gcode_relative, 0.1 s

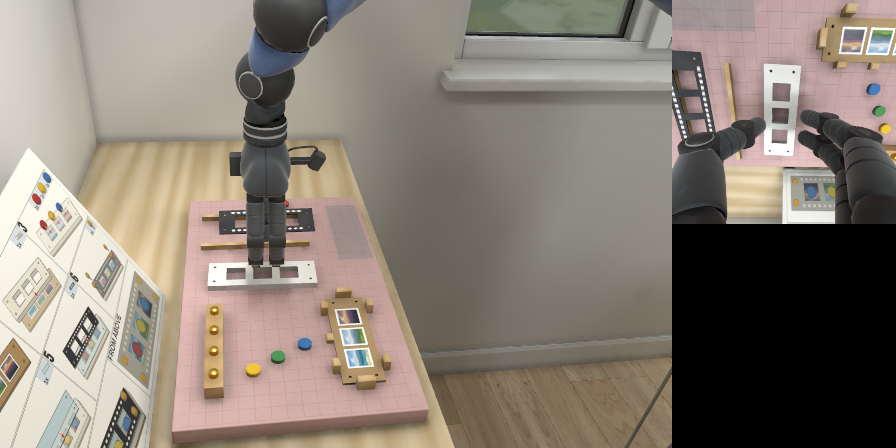R 834 -117 957, 0 0 -100, -20 98 0, 43, tips 0 -35 176, 15 30 177, -15 30 177. Camera 691 642 1502, 4 -84 -55, -99 -9 6

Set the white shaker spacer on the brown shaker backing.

G91 G1 X0.9 Y-0.9 Z-7.0 A0.0 B0.0 C0.0 S46.7
